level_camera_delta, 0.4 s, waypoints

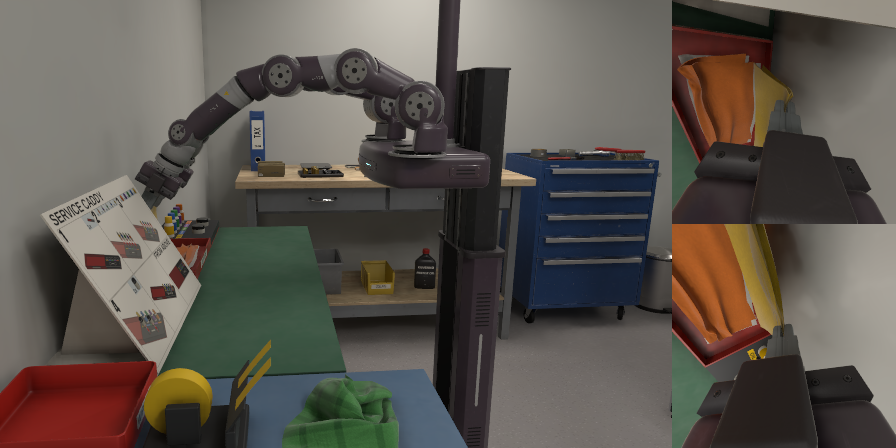R -493 276 1465, -52 85 -5, -85 -53 -9, 3. L -471 273 1281, -53 85 -5, -84 -53 -7, 3. Base. Camera 431, 0 22 97, 100 -1 0

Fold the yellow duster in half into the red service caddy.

R495505500500500500499 L496505501500500500499 B500500500
